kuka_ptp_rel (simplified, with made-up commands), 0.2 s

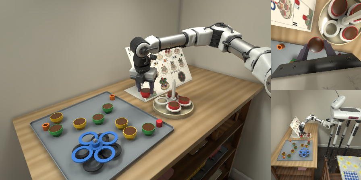R joints 34 101 -90 107 -90 98 138, 719 112 103, 12 -24 -96, -91 -42 -1, 51. Torso joints 633. Base. Camera 179 615 482, 69 -56 -46, -65 -76 -4

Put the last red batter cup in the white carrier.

PTP_REL {A1 4.82, A2 2.32, A3 -0.97, A4 4.02, A5 3.70, A6 -0.70, A7 9.25}
GRIP(46.8)
